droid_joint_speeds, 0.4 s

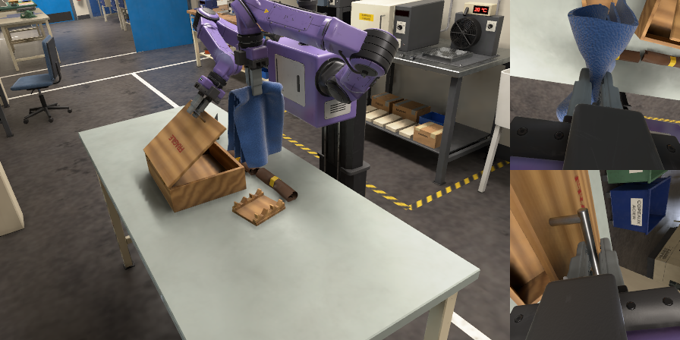R joints 128 42 64 138 -93 -90 38, 462 -105 1145, 73 -1 -68, 68 1 73, 15. L joints 148 57 69 115 -3 -130 107, 368 216 1288, 0 1 -100, 4 -100 -1, 13. Torso joints 837. Base. Camera 840 1217 1644, -36 -80 -48, -89 45 -8

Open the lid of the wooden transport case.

[0.01, 0.00, 0.01, -0.04, 0.03, 0.02, -0.05, 0.85, 0.00, 0.00, 0.00, 0.00, 0.00, 0.00, 0.00, 0.92, 0.000, 0.000, 0.000, 0.000]
